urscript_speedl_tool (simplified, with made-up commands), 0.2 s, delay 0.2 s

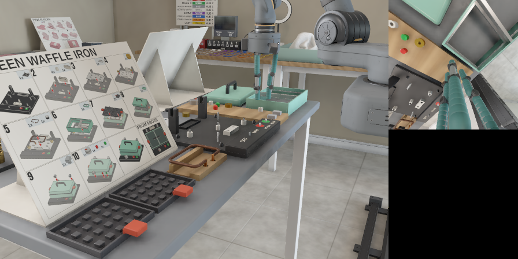R 221 281 1256, 0 100 -1, 62 1 78, 32. Base. Camera 355, 0 31 95, 100 0 0

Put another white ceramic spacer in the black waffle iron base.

speedl(in_tool([0.000, 0.000, 0.000, 0.00, 0.00, 0.00]), a=5)
rq_move(192)
set_base([0.000, 0.000, 0.00])
